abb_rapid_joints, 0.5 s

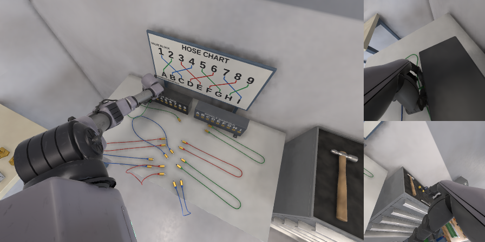R joints -25 15 140 0 -50 0, 403 -313 295, 48 -16 -86, 87 21 44, 96, tips 15 -12 123, 26 105 124, 5 106 125, -16 106 122, -40 102 103. L joints 2 44 58 31 -78 126, 290 684 42, 28 -18 -94, 76 -56 33, 0, tips 14 -38 107, 22 -56 110, 5 -45 62, -12 -43 56, -28 -41 50. Torso joints 601. Base. Head 62 62. Camera 189 56 895, 22 41 -88, 88 -47 0
T_ROB_R: MoveAbsJ [-24.9,14.8,139.9,-0.3,-50.1,-0.1], vmax, fine, tool0;
T_ROB_R: g_MoveTo 96.0;
T_ROB_R: Set_thumb [15.1,-12.1,123.0];
T_ROB_R: Set_index [25.9,105.5,124.4];
T_ROB_R: Set_middle [5.0,106.4,125.3];
T_ROB_R: Set_ring [-16.1,106.3,121.7];
T_ROB_R: Set_little [-39.7,102.1,103.1];
T_ROB_L: MoveAbsJ [1.8,43.6,57.8,31.3,-77.5,125.6], vmax, fine, tool0;
T_ROB_L: g_MoveTo 0.0;
T_ROB_L: Set_thumb [13.8,-37.8,107.2];
T_ROB_L: Set_index [21.7,-55.8,109.5];
T_ROB_L: Set_middle [5.0,-44.8,62.4];
T_ROB_L: Set_ring [-11.8,-42.6,55.7];
T_ROB_L: Set_little [-27.9,-40.6,50.4];
Set_torso [601.5];
Set_base [0.0,0.0,0.0];
Set_head [61.8,62.1];

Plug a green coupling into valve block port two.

T_ROB_R: MoveAbsJ [-23.8,13.8,139.7,0.1,-50.6,-1.2], vmax, fine, tool0;
T_ROB_R: Set_thumb [15.0,-12.0,123.1];
T_ROB_R: Set_index [25.9,105.4,124.4];
T_ROB_R: Set_middle [5.0,106.3,125.3];
T_ROB_R: Set_ring [-16.1,106.2,121.8];
T_ROB_R: Set_little [-39.7,102.0,103.2];
T_ROB_L: MoveAbsJ [7.1,42.8,53.0,28.9,-76.9,122.6], vmax, fine, tool0;
T_ROB_L: Set_thumb [19.0,-55.7,97.2];
T_ROB_L: Set_index [20.6,-35.6,95.5];
T_ROB_L: Set_middle [5.0,-44.9,62.8];
T_ROB_L: Set_ring [-11.7,-42.6,55.6];
T_ROB_L: Set_little [-27.6,-40.7,50.3];
Set_base [0.0,0.1,0.0];
